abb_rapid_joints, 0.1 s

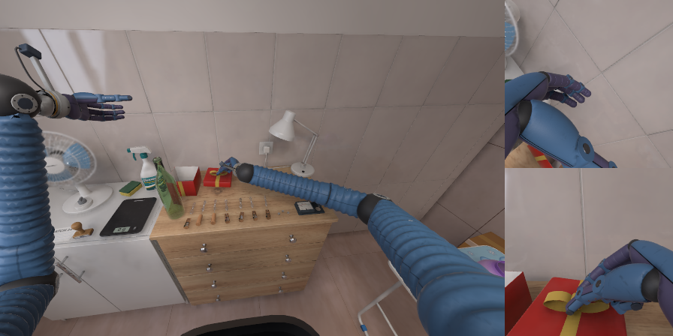R joints 63 30 -74 100 11 -48 115, 839 75 91, 36 69 -63, 93 -28 23, 6, tips 16 24 144, 15 53 142, 7 36 73, -9 34 62. L joints 45 35 3 124 44 -93 116, 706 339 468, 65 -74 -17, -64 -66 39, 116, tips 15 27 139, 23 -111 142, 6 -111 142, -11 -112 137. Torso joints 388. Camera 96 -9 603, 82 -10 -56, -12 -99 0
T_ROB_R: MoveAbsJ [63.4,29.8,-73.9,99.5,10.9,-47.8,114.6], vmax, fine, tool0;
T_ROB_R: g_MoveTo 5.8;
T_ROB_R: Set_thumb [16.4,23.9,144.5];
T_ROB_R: Set_index [14.8,53.2,142.5];
T_ROB_R: Set_middle [6.7,36.2,73.5];
T_ROB_R: Set_ring [-8.8,33.6,62.2];
T_ROB_L: MoveAbsJ [45.3,34.8,2.8,124.2,43.9,-93.0,116.1], vmax, fine, tool0;
T_ROB_L: g_MoveTo 116.2;
T_ROB_L: Set_thumb [15.1,26.8,138.8];
T_ROB_L: Set_index [23.1,-110.9,142.2];
T_ROB_L: Set_middle [6.0,-110.8,142.1];
T_ROB_L: Set_ring [-10.5,-111.5,137.5];
Set_torso [387.8];

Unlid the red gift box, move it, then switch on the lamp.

T_ROB_R: MoveAbsJ [61.0,29.4,-73.5,98.3,8.4,-46.4,115.0], vmax, fine, tool0;
T_ROB_R: g_MoveTo 0.2;
T_ROB_R: Set_thumb [15.2,28.1,144.5];
T_ROB_R: Set_index [15.3,48.4,140.7];
T_ROB_R: Set_middle [6.6,36.1,71.7];
T_ROB_R: Set_ring [-8.7,32.9,62.1];
